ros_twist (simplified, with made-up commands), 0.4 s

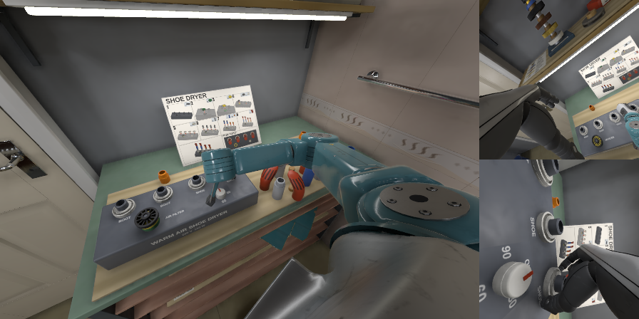R 480 -292 96, 5 -60 -80, 100 9 0, 37, tips 15 10 124, 15 80 125, 6 45 64. L 402 -79 548, 0 0 -100, -100 0 0, 96, tips 15 12 123, 21 -106 124, 4 -106 125. Base. Camera 142 -57 494, 57 -51 -64, -67 -74 0

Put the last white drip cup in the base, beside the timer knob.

right_twist: {linear: {x: -0.002, y: -0.007, z: 0.069}, angular: {x: 0.15, y: 0.05, z: 0.03}}
right_gripper: {position: 0.048}
right_thumb: {thumb_x: -0.001, thumb_y: -0.025, thumb_z: 0.000}
right_index: {index_x: 0.000, index_y: 0.030, index_z: 0.000}
right_middle: {middle_x: 0.000, middle_y: -0.003, middle_z: 0.013}
left_twist: {linear: {x: 0.000, y: 0.000, z: 0.000}, angular: {x: 0.00, y: 0.00, z: 0.00}}
left_gripper: {position: 0.096}
left_thumb: {thumb_x: 0.000, thumb_y: 0.000, thumb_z: 0.000}
left_index: {index_x: 0.000, index_y: 0.000, index_z: 0.000}
left_middle: {middle_x: 0.000, middle_y: 0.000, middle_z: 0.000}
cmd_vel: {linear: {x: 0.000, y: 0.000}, angular: {z: 0.000}}
